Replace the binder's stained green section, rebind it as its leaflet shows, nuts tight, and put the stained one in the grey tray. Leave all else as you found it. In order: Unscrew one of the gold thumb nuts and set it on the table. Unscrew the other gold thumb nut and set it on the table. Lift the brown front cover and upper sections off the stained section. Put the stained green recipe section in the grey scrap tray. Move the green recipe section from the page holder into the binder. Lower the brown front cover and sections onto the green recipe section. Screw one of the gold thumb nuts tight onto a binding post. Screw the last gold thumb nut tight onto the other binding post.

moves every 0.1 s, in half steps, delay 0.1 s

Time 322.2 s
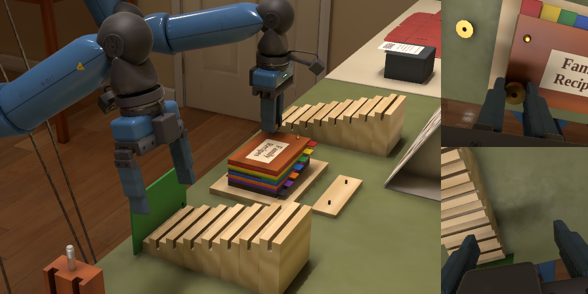C526 R477622461520597486442500419094e396600488 L523641564499600500454500411024e447592585

hold
hold
L504486516500538500500
L510476535500576500500
L517484547500592500500
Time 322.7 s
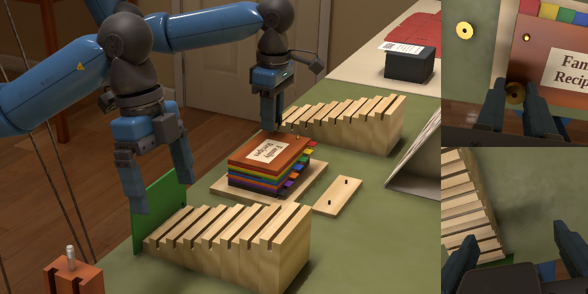C526 R477622461520597486442500419094e396600488 L524640565500600500444500417024e447592585

L519498555500598500500
L520506557500600500500
L516514552500600500500
L514526540500602500500
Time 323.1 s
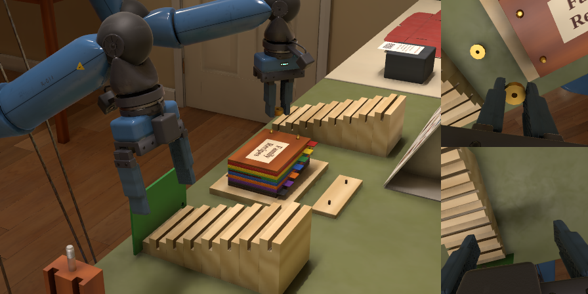C526 R477622461520597486442500419094e396600488 L528639578500600500401500485024e450591590

L511538528500602498500
L506550517500600498500
L505558511500602500500
L504560509502600500500
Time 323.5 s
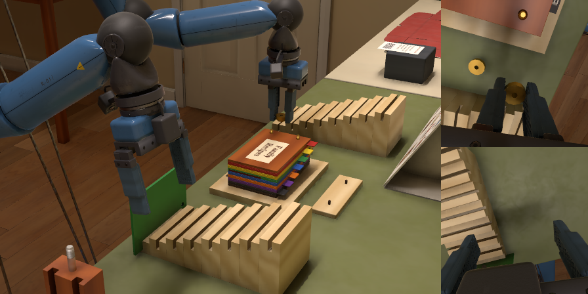C526 R477622461520597486442500419094e396600488 L530647583500600500414500551024e451591591

L504556507500592498500
L501548504500566498500
L500534502500538500514
L500516500500518500511
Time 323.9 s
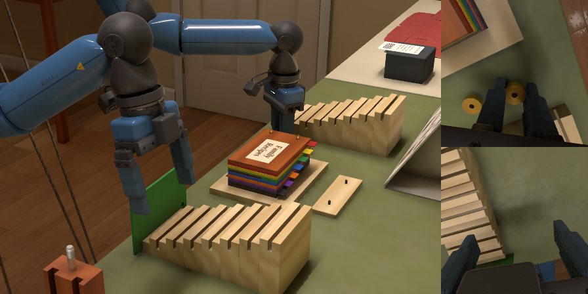C526 R477622461520597486442500419094e396600487 L531660585500600500463500593024e452591592

hold
hold
hold
hold
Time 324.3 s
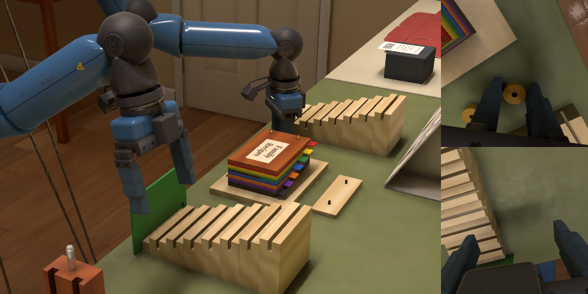C526 R477622461520597486442500419094e396600488 L531662585500600500470500595038e452590592

hold
hold
R529488526492474500460 L500476500
R558476552484448502460 L500452498501506498505
R567474564482440502460 L507442494504538483500
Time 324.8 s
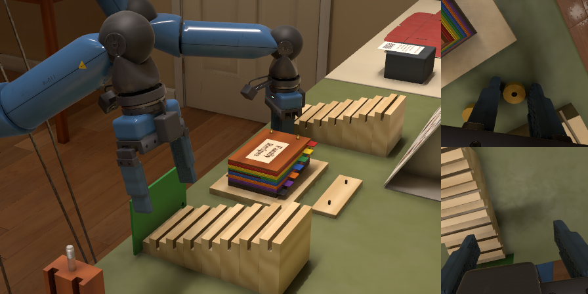C526 R479621463521597485449498414094e397600487 L531660585500600500470500595035e452591592

R567474564484444502500 L510442491507574468500
R567474564484448502460 L505436488514590462500
R564474563484452502460 L499430486519590459500
R564472563484454504460 L491430478520590454500
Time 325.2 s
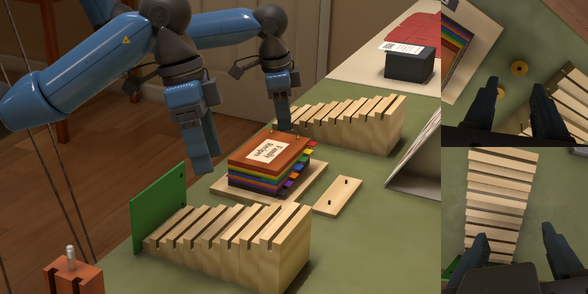C526 R494615477526595482490484402060e409598489 L532647583521598501516496599040e441595592

R565472565484456504460 L482434469521588450500
R565474565484456504466 L471438457519584442500
R564474563485456506500 L463440447515580435500
R564474563485454506500 L450434438516572428500
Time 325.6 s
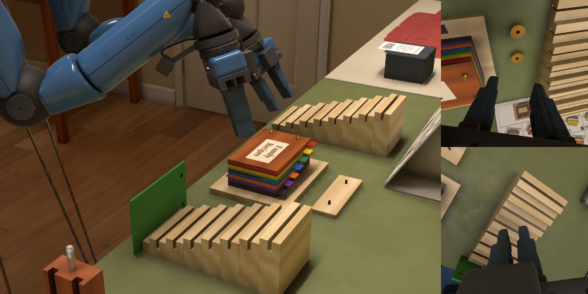C526 R509610491529593480524472407005e422594494 L528632576554584490566466567040e420600594

R566474562483452506500 L438426430517566424500
R566474562483450506500 L429426424523560423500
R565472565483448506500 L422428424531552421500
R560472564483448506500 L416432434535544422500
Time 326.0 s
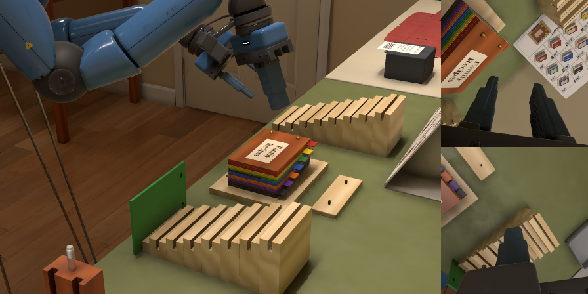C526 R524604505532592479557464426000e436586501 L515617561579549464559423524040e391598599

R556472561482452504500 L416440448536536428500
R534480539488470503500 L446464470524520453500
R512492516 L479488489510506481500
L497498495
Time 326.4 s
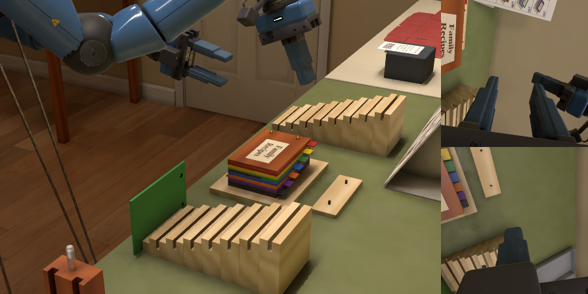C526 R535598518535591479579459454000e445578508 L500605551585519451517402492040e375592609

R499502496502500500500
hold
hold
hold
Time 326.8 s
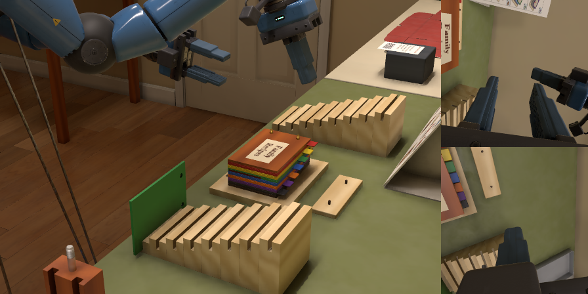C526 R535599518535591480579460454000e445578508 L499605550585518451515402491040e375592610

R499498502
hold
hold
hold
